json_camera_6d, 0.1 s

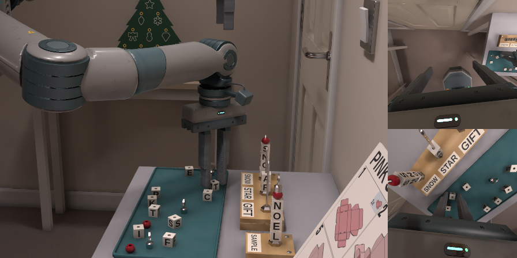R 41 107 1157, -1 96 29, -86 15 -49, 28. L 80 -278 1430, -1 96 30, 9 30 -95, 128. Camera 468, 0 -96 -29
{"right": {"position": [0.041, 0.107, 1.157], "rotation": [0.515, 0.253, -0.819, -0.857, 0.146, -0.494], "gripper": 0.028}, "left": {"position": [0.080, -0.278, 1.430], "rotation": [0.996, -0.020, 0.086, 0.088, 0.295, -0.951], "gripper": 0.128}}

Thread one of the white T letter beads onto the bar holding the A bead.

{"right": {"position": [0.041, 0.110, 1.158], "rotation": [0.515, 0.252, -0.819, -0.857, 0.147, -0.494], "gripper": 0.028}, "left": {"position": [0.080, -0.278, 1.430], "rotation": [0.996, -0.021, 0.086, 0.088, 0.294, -0.952], "gripper": 0.128}}
